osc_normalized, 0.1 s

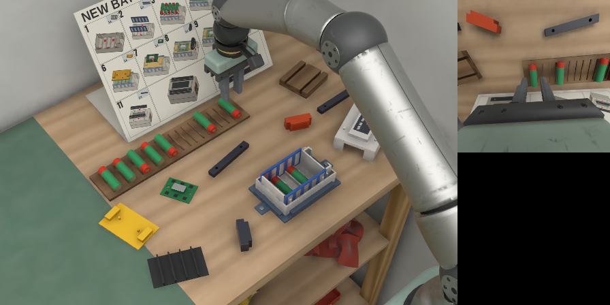R 707 -81 76, -1 0 -100, -1 100 0, 26. Base. Camera -104 582 1065, 51 -41 -75, -63 -78 0

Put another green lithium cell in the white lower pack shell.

[0.008, -0.004, -0.028, 0.000, 0.000, 0.000, 0.53, 0.000, 0.000, 0.000]
